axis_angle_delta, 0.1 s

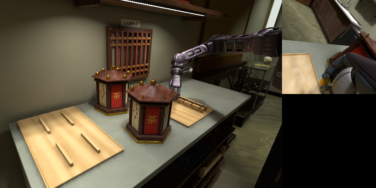R 406 -296 111, 0 -1 -100, 18 98 -1, 10, tips 13 26 104, 20 50 105, 5 48 105, -8 33 50, -18 34 45. Base. Camera 619 519 446, -3 -93 -37, -100 1 6

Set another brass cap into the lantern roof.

position: 0.9 3.0 4.3; rotation: 0.04 0.09 -1.00 5.2; gripper: 0.0; thumb: 0.2 1.1 -0.3; index: -0.1 -0.7 -0.2; middle: 0.0 -0.4 -0.2; ring: 0.0 0.1 -0.1; little: 0.0 0.0 -0.1
base: 0.0 0.0 0.0
